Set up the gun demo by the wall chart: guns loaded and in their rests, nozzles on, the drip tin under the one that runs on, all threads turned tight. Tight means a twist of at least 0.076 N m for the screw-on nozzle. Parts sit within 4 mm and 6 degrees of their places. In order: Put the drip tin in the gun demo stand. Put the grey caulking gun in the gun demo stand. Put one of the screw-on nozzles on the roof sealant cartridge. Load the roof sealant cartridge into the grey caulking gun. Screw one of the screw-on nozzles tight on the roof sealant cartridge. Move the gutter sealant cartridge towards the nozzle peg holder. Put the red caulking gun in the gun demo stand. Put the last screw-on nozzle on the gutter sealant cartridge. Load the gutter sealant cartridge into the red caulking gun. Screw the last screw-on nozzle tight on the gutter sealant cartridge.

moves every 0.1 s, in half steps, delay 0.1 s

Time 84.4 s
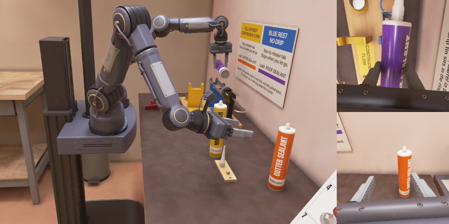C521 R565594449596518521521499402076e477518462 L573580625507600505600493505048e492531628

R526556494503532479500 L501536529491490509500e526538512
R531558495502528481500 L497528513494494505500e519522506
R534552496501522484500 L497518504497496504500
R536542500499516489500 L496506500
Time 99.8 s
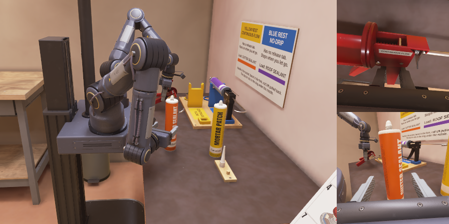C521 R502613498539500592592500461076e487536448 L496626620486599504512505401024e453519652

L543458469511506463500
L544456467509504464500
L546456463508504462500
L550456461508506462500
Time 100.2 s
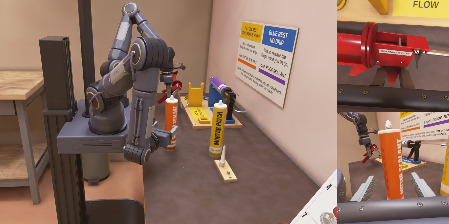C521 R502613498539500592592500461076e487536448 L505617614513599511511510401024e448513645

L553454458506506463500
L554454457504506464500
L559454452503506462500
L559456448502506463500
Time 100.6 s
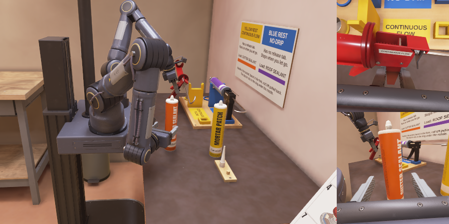C521 R502613498539500592592500461076e487536448 L517608605538591515510512401024e448510641

L561458444500504464500
L565460442500504464500
L568466439497504463500
L569474434494504465500
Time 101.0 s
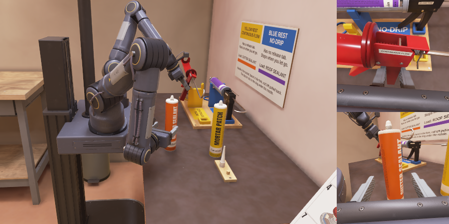C521 R502613498539500592592500461076e487536448 L532599592563576514510510401024e460512637

L569492432490500467500
L568508434487498471500e598548477
L553530449488498477500
L537548463489498483500
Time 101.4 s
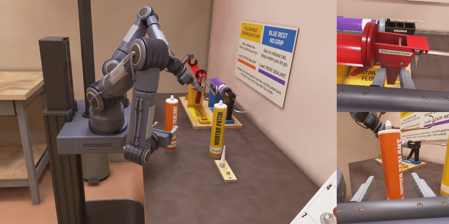C521 R502613498539500592592500461076e487536448 L546599579577563509511501401024e474518633

L522554478492498488500
L509548491
L500532500
L496520502
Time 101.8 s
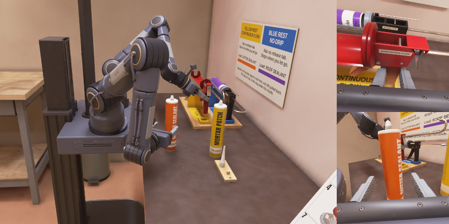C521 R502613498539500592592500461076e487536448 L552609573582557506512494401024e488528630

L496508502
L496502502
hold
hold
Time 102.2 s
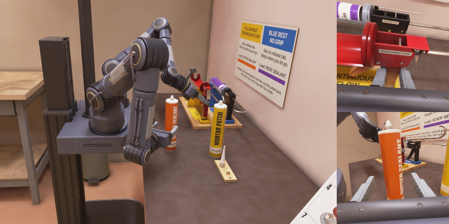C521 R502613498539500592592500461076e487536448 L552612573582557506512494401024e490530629

hold
hold
L497496504
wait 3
L499500503502500499500
L497504504
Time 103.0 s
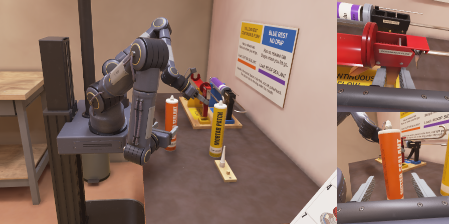C521 R502613498539500592592500461076e487536448 L552612573582557506512494401024e490530629

L496506502501500497500
L496506502
L496506502
L496508502502500499500
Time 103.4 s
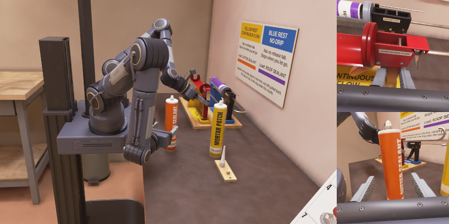C521 R502613498539500592592500461076e487536448 L552614573583556507512494401024e491531629

L496508502
L498508501
L498508501
L498508501
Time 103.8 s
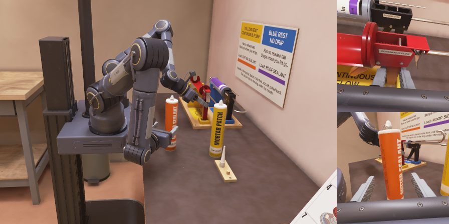C521 R502613498539500592592500461076e487536448 L552616573583556507512495401024e493533628

L496506502
L496506502e509514504
L496508502e509514504
L498508501e509512500
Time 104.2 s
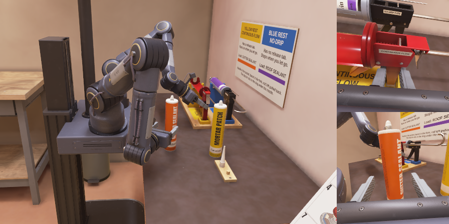C521 R502613498539500592592500461076e487536448 L552618573583556507512495401024e494535628

L498508501e507508496
L496508502e505508497
L496506502e504506498
L498496501
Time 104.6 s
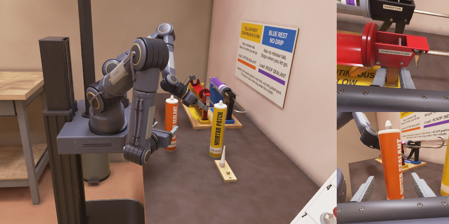C521 R502613498539500592592500461076e487536448 L552620573583556507512495401024e496537628

hold
hold
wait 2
L496498502
L497498504500500500510
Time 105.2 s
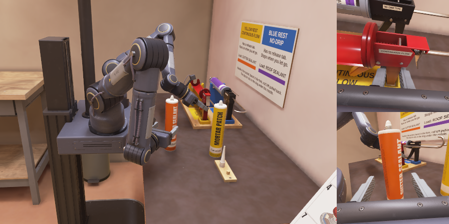C521 R502613498539500592592500461076e487536449 L552620573583556507512495401024e496537628

L497498504500500500505
hold
hold
hold
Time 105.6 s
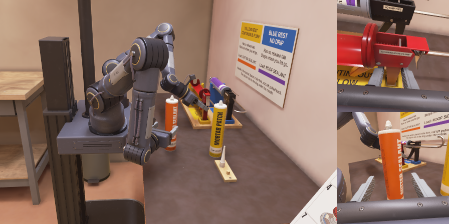C521 R502613498539500592592500461076e487536448 L552620573583556507512495401033e495537629

hold
L496498500
L491494500
L482488500
L471482501
